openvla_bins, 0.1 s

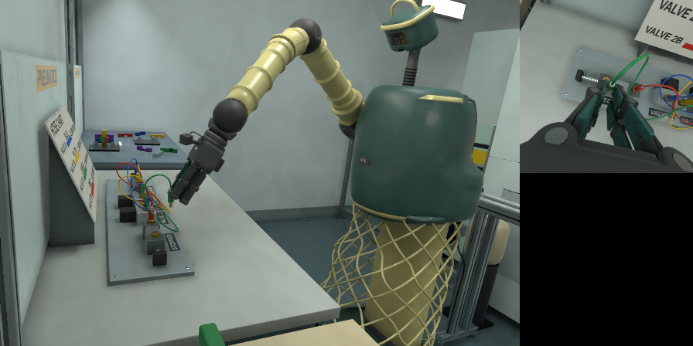R -200 51 898, -54 84 0, -38 -25 89, 14. Camera 448, 10 -97 -24

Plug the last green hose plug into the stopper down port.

121 134 128 128 128 128 0
